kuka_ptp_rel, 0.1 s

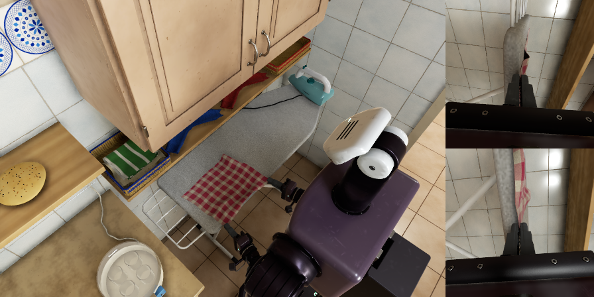R joints -9 33 -63 62 66 19 -33, 382 -263 883, 99 10 -11, 10 1 99, 2. L joints -3 8 -76 52 69 13 -47, 378 34 883, 98 -17 -11, 10 -2 99, 2. Torso joints 945. Base. Camera 41 399 2140, 40 -42 -81, -74 -68 -2

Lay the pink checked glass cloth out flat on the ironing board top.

R: PTP_REL {A1 -0.19, A2 0.66, A3 -0.14, A4 1.19, A5 0.02, A6 -0.44, A7 -0.40}
R: GRIP(0.0)
L: PTP_REL {A1 -0.06, A2 0.77, A3 -0.30, A4 1.49, A5 0.05, A6 -0.52, A7 -0.60}
L: GRIP(0.0)
